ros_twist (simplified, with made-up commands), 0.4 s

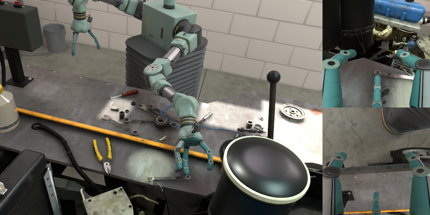R 507 -107 121, 0 0 -100, 0 100 0, 142, tips 0 -82 147, 71 41 147, -71 41 147. L 579 767 44, 53 72 -45, 81 -27 53, 92, tips 0 60 146, 52 -30 147, -39 -18 146. Camera 1146 1161 796, -56 -57 -60, -75 65 9

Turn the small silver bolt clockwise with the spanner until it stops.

right_twist: {linear: {x: 0.000, y: 0.002, z: 0.000}, angular: {x: 0.00, y: 0.00, z: 0.00}}
right_gripper: {position: 0.142}
right_thumb: {thumb_x: 0.000, thumb_y: 0.000, thumb_z: 0.000}
right_index: {index_x: 0.000, index_y: 0.000, index_z: 0.000}
right_middle: {middle_x: 0.000, middle_y: 0.000, middle_z: 0.000}
left_twist: {linear: {x: -0.006, y: -0.005, z: -0.004}, angular: {x: -0.02, y: 0.03, z: 0.00}}
left_gripper: {position: 0.076}
left_thumb: {thumb_x: 0.000, thumb_y: 0.000, thumb_z: 0.000}
left_index: {index_x: 0.000, index_y: 0.000, index_z: 0.000}
left_middle: {middle_x: -0.024, middle_y: -0.019, middle_z: 0.010}
